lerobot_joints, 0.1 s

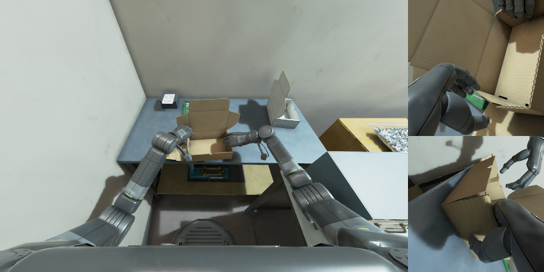R joints 31 23 -25 66 84 -66 -113, 537 -147 27, 47 26 -84, -22 96 17, 4, tips 15 42 121, 21 60 124, 4 60 124, -12 60 122, -28 62 109. L joints 18 12 -26 104 10 -63 -13, 515 99 97, 36 15 -92, -76 62 -20, 45, tips 15 -17 125, 21 -77 126, 4 -77 125, -13 -77 122, -28 -79 109. Torso joints 396. Base. Head 0 50. Camera 67 -1 664, 64 0 -77, 0 -100 0
{"right_j1.pos": 31.1, "right_j2.pos": 23.2, "right_j3.pos": -25.0, "right_j4.pos": 65.9, "right_j5.pos": 84.1, "right_j6.pos": -66.1, "right_j7.pos": -112.7, "right_grip.pos": 4, "right_thumb_x.pos": 15.3, "right_thumb_y.pos": 41.6, "right_thumb_z.pos": 120.9, "right_index_x.pos": 20.8, "right_index_y.pos": 60.1, "right_index_z.pos": 124.4, "right_middle_x.pos": 4.4, "right_middle_y.pos": 60.3, "right_middle_z.pos": 123.8, "right_ring_x.pos": -12.5, "right_ring_y.pos": 60.4, "right_ring_z.pos": 121.5, "right_little_x.pos": -28.2, "right_little_y.pos": 61.9, "right_little_z.pos": 108.9, "left_j1.pos": 17.7, "left_j2.pos": 12.4, "left_j3.pos": -25.8, "left_j4.pos": 104.0, "left_j5.pos": 10.0, "left_j6.pos": -62.8, "left_j7.pos": -13.3, "left_grip.pos": 47, "left_thumb_x.pos": 14.7, "left_thumb_y.pos": -16.9, "left_thumb_z.pos": 124.7, "left_index_x.pos": 21.0, "left_index_y.pos": -76.9, "left_index_z.pos": 125.7, "left_middle_x.pos": 3.7, "left_middle_y.pos": -77.1, "left_middle_z.pos": 125.4, "left_ring_x.pos": -12.8, "left_ring_y.pos": -77.1, "left_ring_z.pos": 121.6, "left_little_x.pos": -27.6, "left_little_y.pos": -79.2, "left_little_z.pos": 109.4, "t1.pos": 396.1, "forward.pos": 0.0, "left.pos": 0.0, "turn_left.pos": 0.0, "pan.pos": 0.0, "tilt.pos": 50.0}

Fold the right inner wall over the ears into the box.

{"right_j1.pos": 31.1, "right_j2.pos": 23.0, "right_j3.pos": -24.9, "right_j4.pos": 65.0, "right_j5.pos": 84.3, "right_j6.pos": -66.0, "right_j7.pos": -113.1, "right_grip.pos": 0, "right_thumb_x.pos": 18.9, "right_thumb_y.pos": 61.3, "right_thumb_z.pos": 111.6, "right_index_x.pos": 20.3, "right_index_y.pos": 47.8, "right_index_z.pos": 119.8, "right_middle_x.pos": 4.6, "right_middle_y.pos": 55.2, "right_middle_z.pos": 121.7, "right_ring_x.pos": -12.1, "right_ring_y.pos": 57.0, "right_ring_z.pos": 120.6, "right_little_x.pos": -28.5, "right_little_y.pos": 59.6, "right_little_z.pos": 108.5, "left_j1.pos": 19.1, "left_j2.pos": 12.3, "left_j3.pos": -26.0, "left_j4.pos": 103.7, "left_j5.pos": 8.4, "left_j6.pos": -67.2, "left_j7.pos": -2.8, "left_grip.pos": 50, "left_thumb_x.pos": 14.7, "left_thumb_y.pos": -15.0, "left_thumb_z.pos": 124.6, "left_index_x.pos": 21.0, "left_index_y.pos": -77.9, "left_index_z.pos": 125.8, "left_middle_x.pos": 3.7, "left_middle_y.pos": -78.0, "left_middle_z.pos": 125.4, "left_ring_x.pos": -12.7, "left_ring_y.pos": -79.0, "left_ring_z.pos": 121.6, "left_little_x.pos": -27.6, "left_little_y.pos": -81.3, "left_little_z.pos": 109.4, "t1.pos": 396.1, "forward.pos": 0.0, "left.pos": 0.1, "turn_left.pos": 0.0, "pan.pos": 0.0, "tilt.pos": 50.0}
